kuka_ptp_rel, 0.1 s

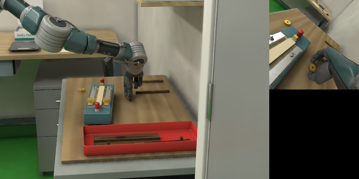R joints 55 33 -72 58 105 -62 -82, 577 -124 26, 0 0 -100, -1 100 0, 34, tips 15 22 124, 23 71 125, 6 71 125, -10 40 66, -22 39 59. Torso joints 792. Base. Camera 415 -1785 623, 10 94 -32, 99 -11 0

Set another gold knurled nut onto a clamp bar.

GRIP(24.0)
SET_thumb({thumb_x 0.0, thumb_y 3.5, thumb_z -0.5})
SET_index({index_x 0.0, index_y -1.5, index_z 0.0})
SET_middle({middle_x 0.0, middle_y -1.6, middle_z -0.5})
SET_ring({ring_x 0.0, ring_y 0.0, ring_z -1.5})
SET_little({little_x 0.4, little_y 0.0, little_z -1.1})
